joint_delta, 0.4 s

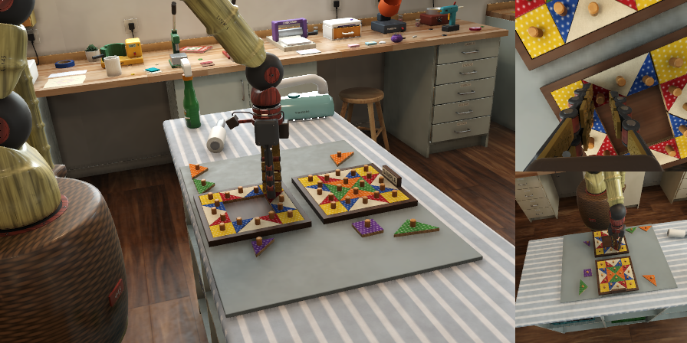R joints -32 16 36 92 -1 36 28, 488 290 46, 0 -1 -100, 8 -100 1, 23. Torso joints 247. Base. Camera 684 -797 597, -19 89 -42, 98 17 -7

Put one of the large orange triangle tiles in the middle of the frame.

R497492492499498516500500
